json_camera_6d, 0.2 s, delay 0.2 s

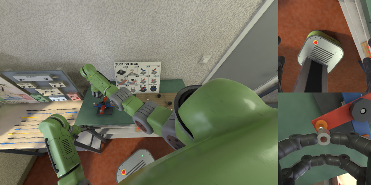R -321 19 787, 0 62 79, -37 73 -57, 12, tips 18 -14 131, 18 14 130, -18 7 131, -18 -5 131. L -387 302 617, 0 62 78, 44 -70 56, 126, tips 18 74 147, 18 -74 147, -18 -74 147, -18 74 147. Base. Head -35 52. Camera 742, 0 -62 -79
{"right": {"position": [-0.321, 0.019, 0.787], "rotation": [0.927, 0.296, -0.230, -0.374, 0.729, -0.573], "gripper": 0.012, "thumb": [0.018, -0.014, 0.131], "index": [0.018, 0.014, 0.130], "middle": [-0.018, 0.007, 0.131], "ring": [-0.018, -0.005, 0.131]}, "left": {"position": [-0.387, 0.302, 0.617], "rotation": [-0.896, -0.349, 0.275, 0.445, -0.703, 0.555], "gripper": 0.126, "thumb": [0.018, 0.074, 0.147], "index": [0.018, -0.074, 0.147], "middle": [-0.018, -0.074, 0.147], "ring": [-0.018, 0.074, 0.147]}, "base": [0.000, 0.000, 0.000], "head": [-0.610, 0.901]}

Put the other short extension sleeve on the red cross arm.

{"right": {"position": [-0.318, 0.019, 0.794], "rotation": [0.927, 0.296, -0.229, -0.375, 0.729, -0.573], "gripper": 0.000, "thumb": [0.018, -0.008, 0.128], "index": [0.018, 0.005, 0.126], "middle": [-0.018, -0.003, 0.125], "ring": [-0.018, 0.005, 0.126]}, "left": {"position": [-0.387, 0.303, 0.617], "rotation": [-0.896, -0.349, 0.276, 0.445, -0.703, 0.555], "gripper": 0.126, "thumb": [0.018, 0.074, 0.147], "index": [0.018, -0.074, 0.147], "middle": [-0.018, -0.074, 0.147], "ring": [-0.018, 0.074, 0.147]}, "base": [0.000, 0.000, 0.000], "head": [-0.609, 0.901]}
